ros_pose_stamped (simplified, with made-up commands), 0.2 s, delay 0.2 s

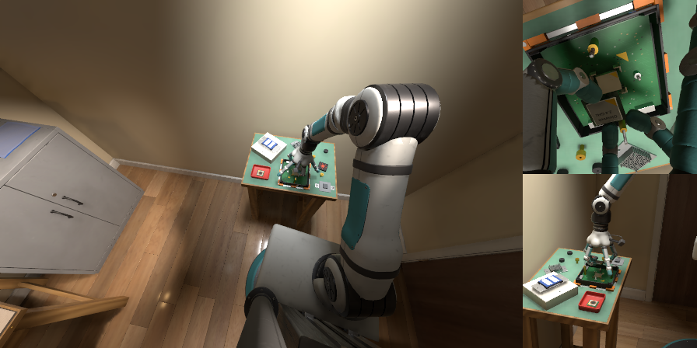R 530 184 69, -1 7 -100, 89 45 2, 35, tips 0 -26 132, 106 -35 135, 15 20 132, -15 21 133, -102 -33 138. Camera 6 209 834, 48 16 -86, 31 -95 0
pose: {position: {x: 0.5298, y: 0.1837, z: 0.0687}, orientation: {x: -0.525, y: -0.851, z: -0.026, w: 0.021}}
gripper: {position: 0.0349}
thumb: {thumb_x: 0.0000, thumb_y: -0.0259, thumb_z: 0.1325}
index: {index_x: 0.1065, index_y: -0.0350, index_z: 0.1349}
middle: {middle_x: 0.0148, middle_y: 0.0201, middle_z: 0.1320}
ring: {ring_x: -0.0148, ring_y: 0.0208, ring_z: 0.1327}
little: {little_x: -0.1021, little_y: -0.0330, little_z: 0.1384}

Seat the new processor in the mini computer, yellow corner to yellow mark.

pose: {position: {x: 0.5309, y: 0.1893, z: 0.0293}, orientation: {x: -0.525, y: -0.851, z: -0.028, w: 0.022}}
gripper: {position: 0.0317}
thumb: {thumb_x: 0.0000, thumb_y: -0.0246, thumb_z: 0.1316}
index: {index_x: 0.1062, index_y: -0.0350, index_z: 0.1353}
middle: {middle_x: 0.0140, middle_y: 0.0193, middle_z: 0.1318}
ring: {ring_x: -0.0139, ring_y: 0.0193, ring_z: 0.1316}
little: {little_x: -0.1062, little_y: -0.0344, little_z: 0.1347}
